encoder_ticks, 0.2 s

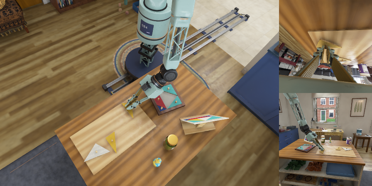R joints -34 55 108 85 -39 -25, 841 285 51, 58 -37 -73, 53 85 0, 9. Torso joints 172. Base. Camera 1285 527 1099, -46 -20 -86, -52 85 9
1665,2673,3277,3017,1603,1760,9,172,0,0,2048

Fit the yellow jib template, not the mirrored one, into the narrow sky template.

1662,2643,3292,3024,1607,1738,7,172,0,0,2048
